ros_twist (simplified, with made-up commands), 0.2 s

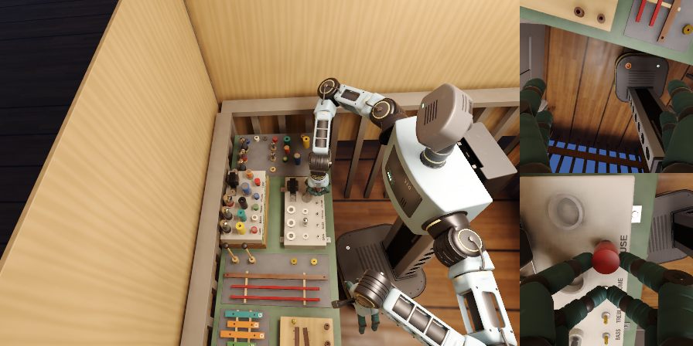R 317 -200 910, 0 0 -100, -97 25 0, 19, tips 19 -18 130, 19 18 131, -19 7 127, -19 -6 127. L 340 300 1120, 0 0 -100, 0 -100 0, 112, tips 19 66 131, 19 -66 131, -19 -66 131, -19 66 131. Base. Camera 537 432 2176, 0 -53 -85, -97 19 -12

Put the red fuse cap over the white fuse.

right_twist: {linear: {x: 0.007, y: -0.002, z: 0.001}, angular: {x: 0.00, y: 0.00, z: -0.37}}
right_gripper: {position: 0.005}
right_thumb: {thumb_x: 0.000, thumb_y: -0.022, thumb_z: 0.011}
right_index: {index_x: 0.000, index_y: 0.038, index_z: 0.018}
right_middle: {middle_x: 0.000, middle_y: 0.008, middle_z: 0.007}
right_ring: {ring_x: 0.000, ring_y: -0.011, ring_z: 0.007}
left_twist: {linear: {x: 0.000, y: 0.000, z: 0.000}, angular: {x: 0.00, y: 0.00, z: 0.00}}
left_gripper: {position: 0.112}
left_thumb: {thumb_x: 0.000, thumb_y: 0.000, thumb_z: 0.000}
left_index: {index_x: 0.000, index_y: 0.000, index_z: 0.000}
left_middle: {middle_x: 0.000, middle_y: 0.000, middle_z: 0.000}
left_ring: {ring_x: 0.000, ring_y: 0.000, ring_z: 0.000}
cmd_vel: {linear: {x: 0.000, y: 0.000}, angular: {z: 0.00}}
